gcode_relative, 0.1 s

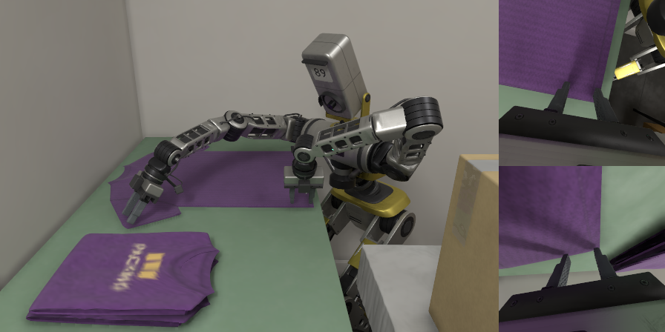R 747 -177 823, 62 -8 -78, 13 99 0, 45. L 298 59 823, -25 -30 -92, -77 64 0, 45. Base. Camera 1060 813 1371, -56 -74 -38, -79 61 -2

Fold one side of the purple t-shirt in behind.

T1 G91 G1 X0.0 Y0.0 Z-1.2
T2 G91 G1 X0.0 Y0.0 Z-1.5
